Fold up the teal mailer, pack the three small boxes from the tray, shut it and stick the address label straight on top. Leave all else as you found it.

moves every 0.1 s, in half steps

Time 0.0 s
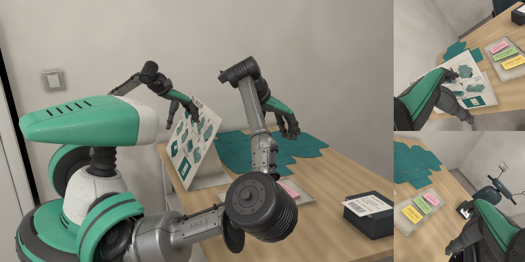C520 R548582449500600499585500552096t515488623i521606624m504606625r487607622l472604602e525575362 L485592524500600501415501448096t515512623i521394624m504394625r487393622l472396602e399585546

hold
R498494499 L498494499
R497484498e502496504 L497484498e506498502
R497472498501500498500e502486504 L497472498501500498500e509490501
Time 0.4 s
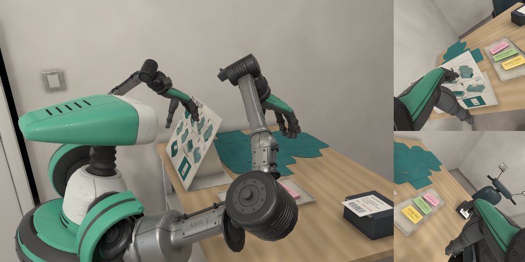C520 R548579449500600499585500552096t515488623i521606624m504606625r487607622l472604602e526575362 L484590524500600501415501448096t515512623i521394624m504394625r487393622l472396602e399585546

R497460498e498472503 L497462498e506478499
R495452497e495464504 L495454497e507470497
R497446498e493460507 L497446498e508464496
R498450499e492460504 L500450500e506464495
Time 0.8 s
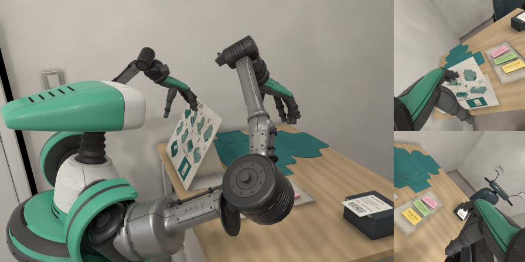C520 R547569449501600500585499552096t515488623i521606624m504606625r487607622l472604602e525568363 L484579524501600501415502448096t515512623i521394624m504394625r487393622l472396602e401579545

R500460500e492462501 L500460500500500500500e502466494
R500464500e493464500 L501464498e499468494
R500462500e491462499 L501460498e499464494
R500460500e491460499 L500460500e497464493
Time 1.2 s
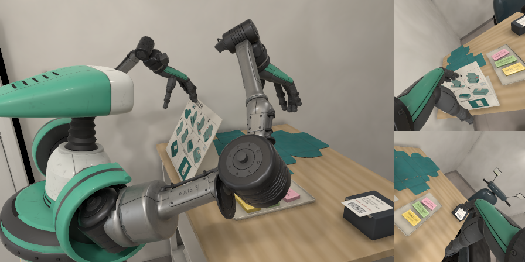C520 R547562449501600500585500552096t515488623i521606624m504606625r487607622l472604602e523560363 L484572524501600501415502448096t515512623i521394624m504394625r487393622l472396602e401572544

R500458500e491458499 L500460500e497464493
R500456500e490456497 L500458500e497460493
R500456500e488454499 L500456500e497458493
R500464500e491460499 L500462500e497464493
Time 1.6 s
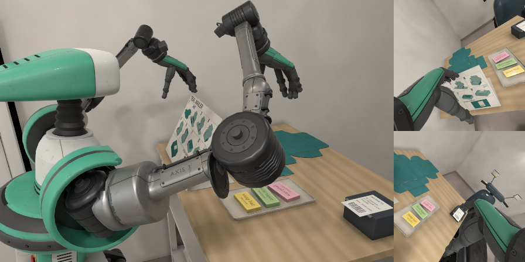C520 R547552448501600499585500552096t515488623i521606624m504606625r487607622l472604602e521550363 L484562524501600501415502448096t515512623i521394624m504394625r487393622l472396602e401564542

R502460501e492460501 L500460500e500464493
R502458501e490458500 L502460501e500464493
R500464500e493464500 L500464500e499468494
R500464500e493462500 L500464500e502468494
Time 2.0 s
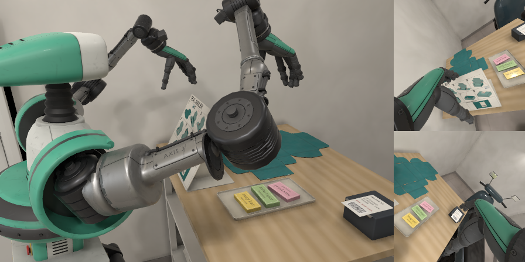C520 R547544449500600499585500552096t515488623i521606624m504606625r487607622l472604602e519542364 L484554524501600501415502448096t515512623i521394624m504394625r487393622l472396602e401557541

R502458501e492456501 L501456498e502464494
R503458500e492456501 L502458501e503464492
R500458500e493460503 L502460501499500502500e505466493
R502460501e493460503 L502462501e505468493
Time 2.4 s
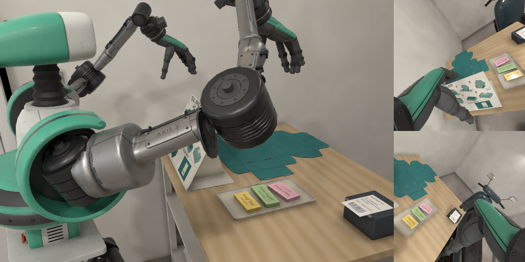C520 R547535449501600500585500552096t515488623i521606624m504606625r487607622l472604602e517533364 L484545524500600501415501448096t515512623i521394624m504394625r487393622l472396602e402549540

R502462501e493462503 L502462501e506470495
R502470501e496468502 L502468501e506478495
R502478501499500502500e498472499 L502478501e503482495
R502486501 L500488500e504496498
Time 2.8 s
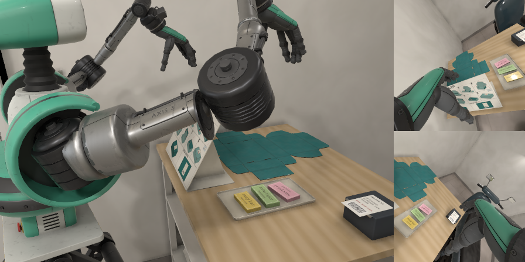C520 R548530449500600499585500552096t515488623i521606624m504606625r487607622l472604602e516526364 L485540524500600501415501448096t515512623i521394624m504394625r487393622l472396602e403544539

L500496500
R501504498 L500504500499500502500
hold
hold
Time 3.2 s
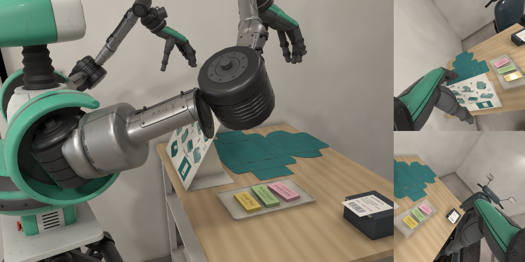C520 R548530449500600499585501552096t515488623i521606624m504606625r487607622l472604602e516526364 L485540524500600501415500448096t515512623i521394624m504394625r487393622l472396602e404544539

hold
R497498500
R495502507503500502500
R491510516507498507500
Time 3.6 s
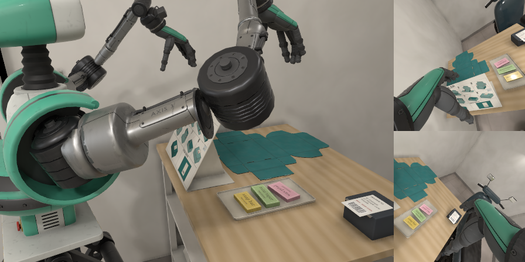C520 R547530450499600500585501552096t515488623i521606624m504606625r487607622l472604602e516526364 L485540524500600501415500448096t515512623i521394624m504394625r487393622l472396602e404544539

R486518527511494515500
R479526537515492523500
R472530546521492529500
R462532554523492536500e509528509
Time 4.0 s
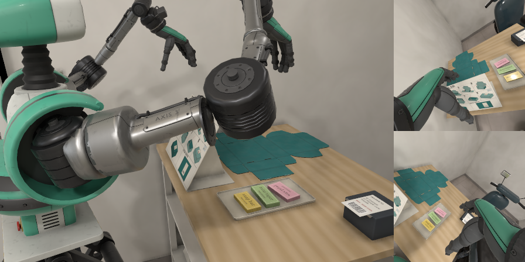C520 R542536459481597512581509557096t515488623i521606624m504606625r487607622l472604602e518530366 L485540524500600501415500448096t515512623i521394624m504394625r487393622l472396602e404544539

R454532561529494545500e509530509
R446530565532494555500e509536509 L500498500
R442526567535496564500
R442514567538500574500
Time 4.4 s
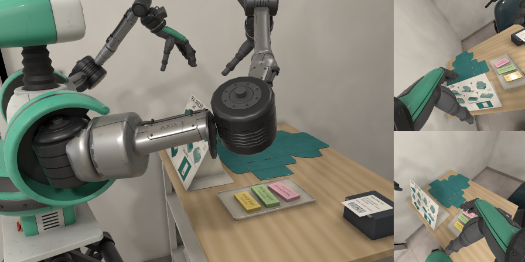C520 R529541473444577531572527564096t515488623i521606624m504606625r487607622l472604602e520538369 L485540524500600501415500448096t515512623i521394624m504394625r487393622l472396602e404545539

R446500565541504583500e507562507
R454488561542508593500e504568508
R469472554541512605500e501570508
R491462547538516615500e499578509
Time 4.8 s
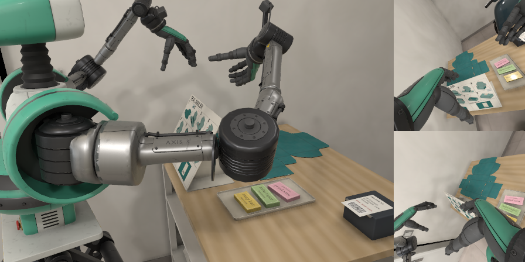C520 R519535486414513549549550571096t515488623i521606624m504606625r487607622l472604602e521551371 L485540524500600501415500448096t515512623i521394624m504394625r487393622l472396602e403544539

R515446540538518623500e495582511
R536434533539518631500e488586514
R549420520542514638500e482586519
R557408506543508639500e477584525
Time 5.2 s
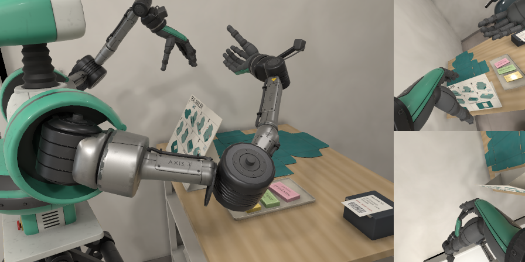C520 R526520492440438551511557581096t515488623i521606624m504606625r487607622l472604602e519568374 L485540524500600501415500448096t515512623i521394624m504394625r487393622l472396602e404544539

R556406491544502635500e473582535
R553408474543496629500e468576541
R548416460541490622500e463568545
R544436448537484617500
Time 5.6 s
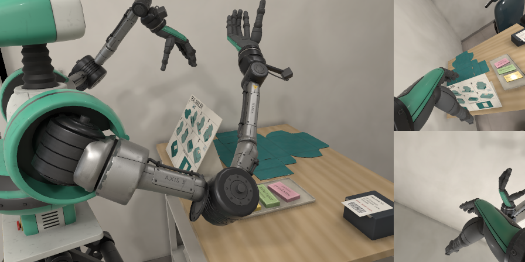C520 R542498486527407524467515593096t515488623i521606624m504606625r487607622l472604602e513582382 L485540524500600501415500448096t515512623i521394624m504394625r487393622l472396602e404544539

R539458442534478615500
R534482436530472610500e449560554
R525506437525466603500e443556553
R517534441519462597500e441552549
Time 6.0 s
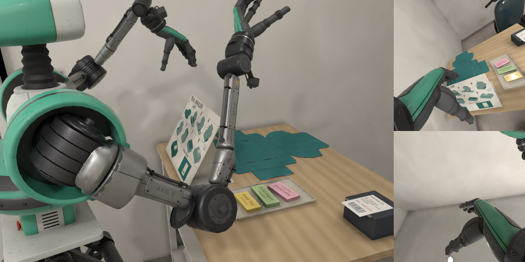C520 R550497475578440521455472585096t515488623i521606624m504606625r487607622l472604602e504594391 L485540524500600501415500448096t515512623i521394624m504394625r487393622l472396602e404544539

R508556447513462593500e441546541
R504584456505462587500e442544533
R502606470495464580500e447538523
R503630482482468573500e455532512
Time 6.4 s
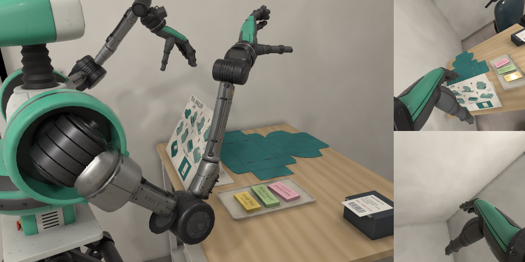C520 R552519466589501546463441572096t515488623i521606624m504606625r487607622l472604602e492603397 L485540524500600501415500448096t515512623i521394624m504394625r487393622l472396602e404544539

R505652493471470568500e465528497
R506678499461472565500e476524483
R507700497449474564500e486522471
R508714486442476561500e496516460
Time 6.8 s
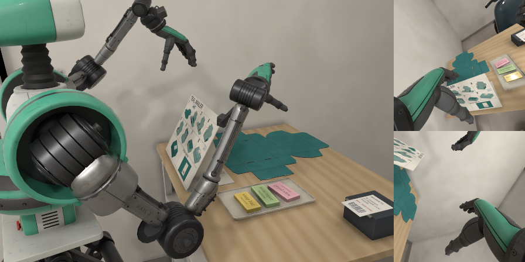C520 R552559466566553553474450583096t515488623i521606624m504606625r487607622l472604602e486609394 L485540524500600501415500448096t515512623i521394624m504394625r487393622l472396602e404544539

R504720471438478559500e505514452
R499712450438480556500e508510447
R492692435443482553500
R486660426449486547500
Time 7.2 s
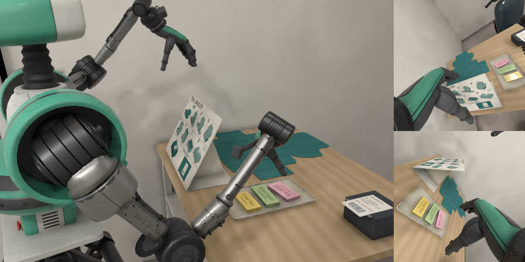C520 R550603454532590529475478594096t515488623i521606624m504606625r487607622l472604602e487611384 L485540524500600501415500448096t515512623i521394624m504394625r487393622l472396602e404544539

R482632426455488542500
R479604429464490536500
R481582437471492531500
R484560447477494525500
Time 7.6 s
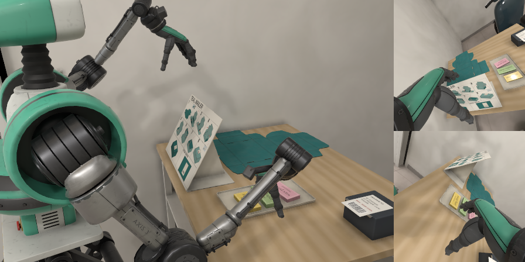C520 R545625439507600507472496596096t515488623i521606624m504606625r487607622l472604602e488612376 L485540524500600501415500448096t515512623i521394624m504394625r487393622l472396602e404544539

R487540459483496517500
R491524474489498512500
R496512488
hold
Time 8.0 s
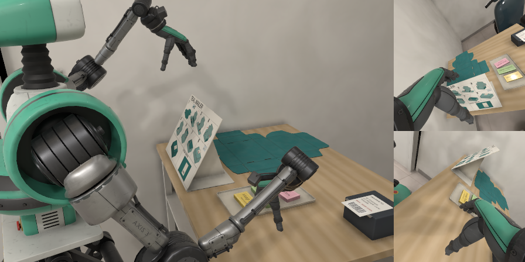C520 R544630434500600500470500596096t515488623i521606624m504606625r487607622l472604602e488611373 L485540524500600501415500448096t515512623i521394624m504394625r487393622l472396602e404544539

hold
L505502496497500500500m500501500r500501500
L529520484479500502500t500494501i500506501m500506500r500506500l500504502
L558540470458500504500t500489501i500511501m500512500r500512500l500509504
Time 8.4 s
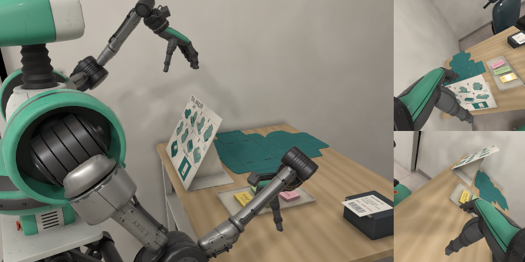C520 R544629434500600500470500596096t515488623i521606624m504606625r487607622l472604602e488611373 L488542522499600491415494448095t515508624i521399625m504398625r488397622l472398604e405545538

L576554463447502506500t500488501i500512501m500512500r500512500
L579556461445502505500t500487500i500512500m500512500r500512500l500504502
L575556460447500506500t500488500i500511500m500512500r500512500l501506503
L572554461447500506500t500488500i500511500m500512500r500512500l501510503
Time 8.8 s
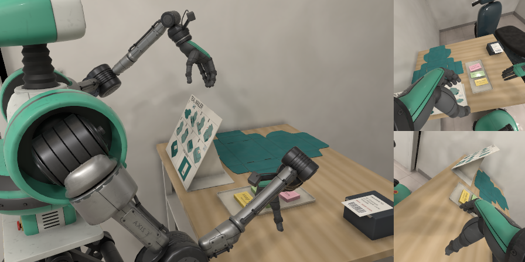C520 R544630434500600500470500596096t515488623i521606624m504606625r487607622l472604602e488611373 L504553512494589454415471456063t515492624i521414626m504414625r488414622l472407608e417552535

L573554459445500505500t500488500i500511500m500512500r500512500l500515502
L575556460445500505500t500498500i500501500m500501500r500505500l500510501
L576558459445500505500t500488498i500505499m500502499r500505500l500507500
L569556461449500506500t500499500i500505500m500504500r500504500l500502500
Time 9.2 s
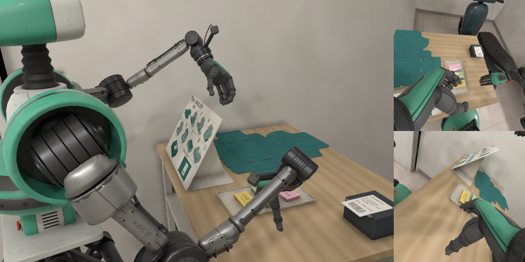C520 R544629434500600500470500596096t515488623i521606624m504606625r487607622l472604602e488611373 L520564503490563423416453472046t515481624i521422625m504420625r488423622l473421609e427561529

L545536475468498504500t500497500i500505500m500505500r500503500l500503500
L517512490m500504500l500502500
Lt501489498i500505499
Lt500499500i500501500m500501500
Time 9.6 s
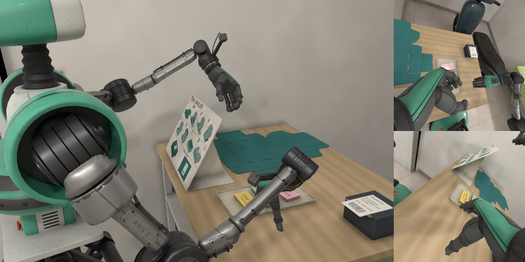C520 R544629434500600500470500596096t515488623i521606624m504606625r487607622l472604602e488611373 L524567500490556418417450476039t515479624i521426625m504425625r488425622l473423609e432564526

Lt500495500i500503500m500502500
Lt499505501i500498500m500501500
B501502500
Li500498500m500499500 B505510500
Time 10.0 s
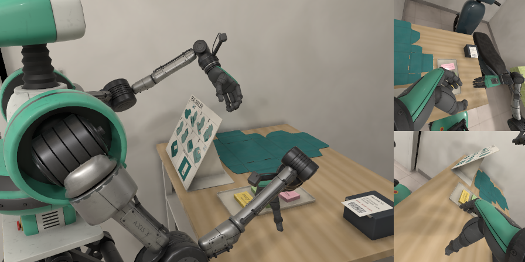C520 R544630435500600500470500596096t515488623i521606624m504606625r487607622l472604602e488611373 L524567500490556418417450476039t515480624i521426625m504426625r488425622l473423609e431564526

B510520500
L497502510498500499500 B516531499
B520541499
B525549499
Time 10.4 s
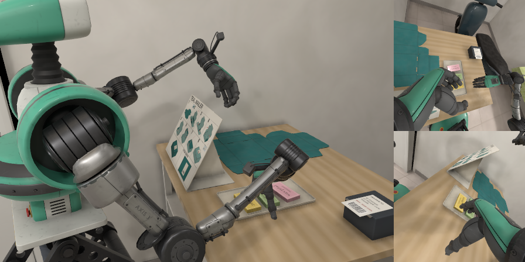C520 R543630450500600501471499596096t515488623i521606624m504606625r487607622l472604602e487611386 L523567516490556418417450476040t515481624i521426625m504425625r488425622l473423609e430564539

L498500506 B527554500
R499498502 B530558499
B530561499
B531561499
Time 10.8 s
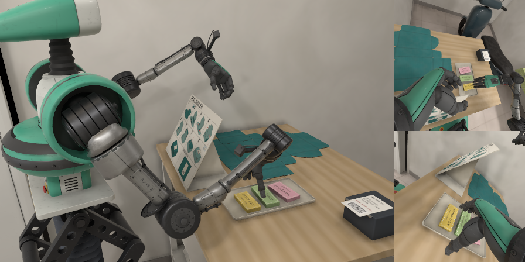C520 R540629477500600500471500596096t515488623i521606624m504606625r487607622l472604602e485611413 L521567543490556418417450476040t515481624i521426625m504425625r488425622l473423609e429564566

B529559499
B527555499
B524548499
B520539500
